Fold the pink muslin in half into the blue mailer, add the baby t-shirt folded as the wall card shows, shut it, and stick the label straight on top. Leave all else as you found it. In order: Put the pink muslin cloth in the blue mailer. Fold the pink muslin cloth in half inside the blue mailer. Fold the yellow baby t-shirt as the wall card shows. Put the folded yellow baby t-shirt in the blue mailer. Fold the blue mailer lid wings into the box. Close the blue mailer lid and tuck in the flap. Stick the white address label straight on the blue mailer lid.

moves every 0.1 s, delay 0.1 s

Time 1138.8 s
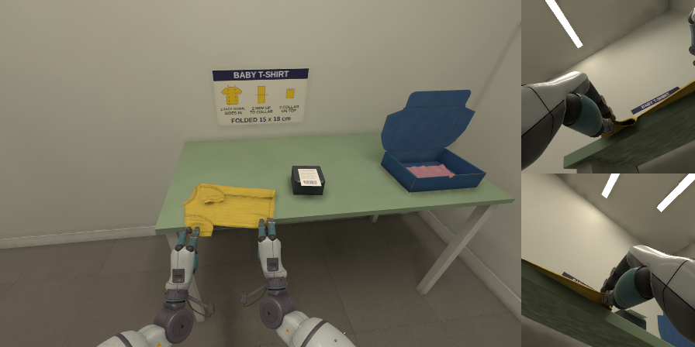C534 R504646385492503600500400503000t520551654i532565655m505563656e585654246 L445646376498503600499600497000t520452655i529436655m504440654e384637232 E495535

R500501499 L500501499
R501501499i493480491 L501501499
hold
R500501499m500486493 L500501499
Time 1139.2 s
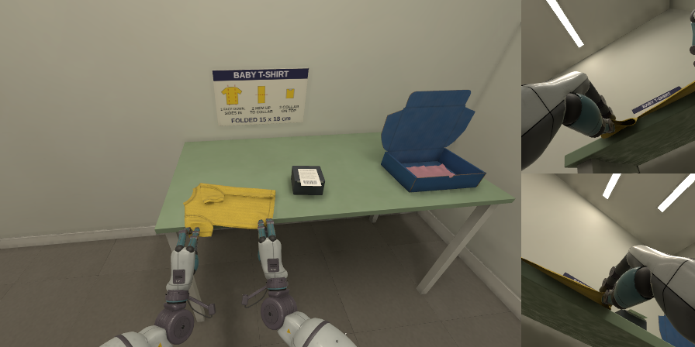C534 R504646385491503600499400503000t520552654i528567656m507564656e586654246 L445646376497503600500600497000t520452655i529436655m504440654e385638231 E495535

Ri500477490 L500500499
L500500499
hold
hold
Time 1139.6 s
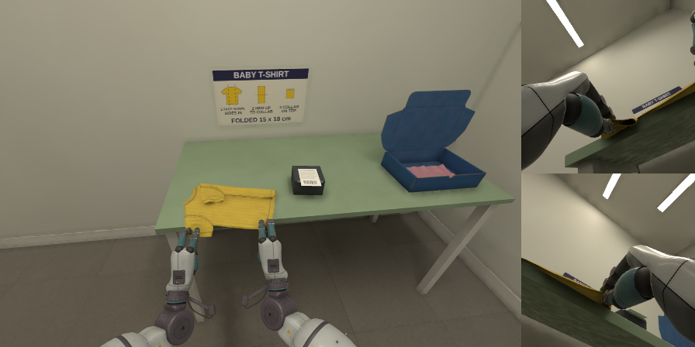C534 R504646384491503600499400503000t522552654i532566656m506563656e586654246 L445646376497503600500600497000t520452655i529436655m504440654e384638231 E495535

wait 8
R500499500498500500500 L500498500498500500500
R500497501496500501500 L499495501496500501500
R500494501493500501500 L499492502493500501500
R500493502491500501500 L500490503491500501500
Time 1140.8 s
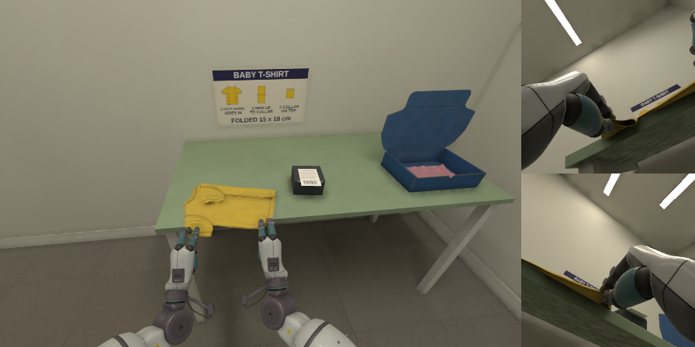C534 R504645385491509599500400509000t522552654i532566656m506563656e586654244 L445645376497509600500600491000t520452655i529436655m504440654e383637230 E495535

R500491502490500502500 L500488503490501501500
R501491503490501502500 L500487503489501502500
R500492503489501502500 L499487504489501502500
R500492503489501502500 L500487505489501502500
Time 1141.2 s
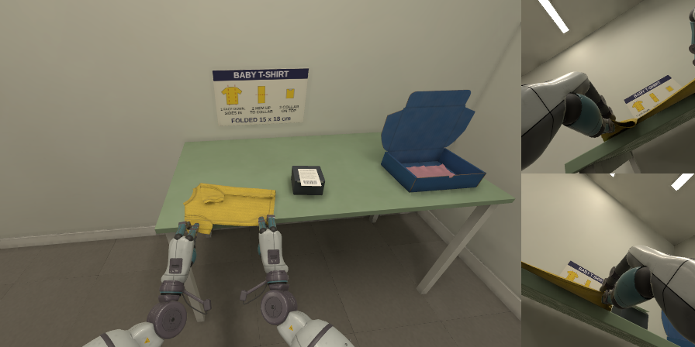C534 R504642386491524597503403524000t522552654i532566656m506563656e581656238 L445641378498524597497597476000t520452655i529436655m504440654e379634227 E495535

R501493502489500502500e482505486 L499487505489500502500
R501493503489500502500e490503494 L501488505488500502500
R501494503489500502500e498500502 L501488506488500501500
R500495504488500502500e504498508 L501489507489501501500
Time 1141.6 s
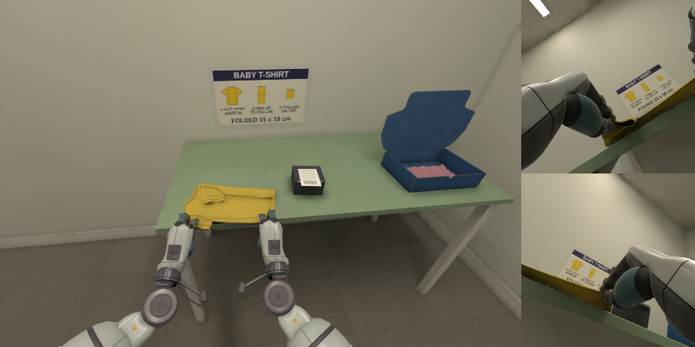C534 R504641387491537593505407537000t522552654i532566656m506563656e577658235 L445637380498538592495592462000t520452654i529436655m504440654e377633226 E495535

R500495504488500501500e504497510 L500489508489500502500
R501495504488500501500e503498510 L500491508488500502500
R501496504489500502500e505497513 L501489508488500501500
R501495504489500502500 L501490509488500501500
